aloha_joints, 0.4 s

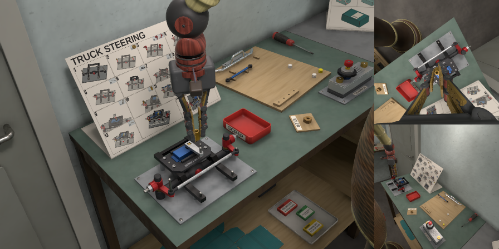R joints -46 18 38 91 -1 34 72, 411 389 1050, 0 -1 -100, 43 90 -1, 11. Torso joints 415. Base. Camera -200 773 1621, 68 -40 -61, -55 -83 -7
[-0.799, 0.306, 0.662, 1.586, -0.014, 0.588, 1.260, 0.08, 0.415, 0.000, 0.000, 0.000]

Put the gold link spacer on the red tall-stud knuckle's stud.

[-0.932, 0.413, 0.619, 1.463, 0.002, 0.646, 1.365, 0.07, 0.415, 0.000, 0.000, 0.000]
